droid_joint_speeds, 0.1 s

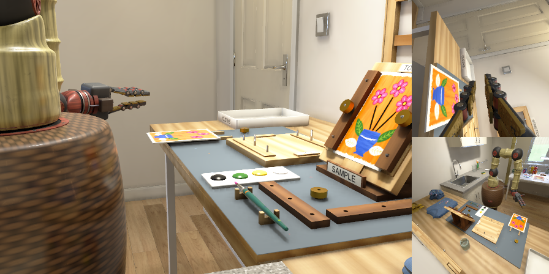R joints -68 7 75 95 -130 87 -83, 416 381 147, 95 30 -3, 7 -14 99, 18. Torso joints 245. Base. Camera -35 -666 270, 53 82 -21, 84 -54 -1

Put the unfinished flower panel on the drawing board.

[-0.02, 0.01, 0.00, 0.01, 0.00, 0.03, -0.13, 0.86, 0.000, 0.000, 0.000, 0.00]
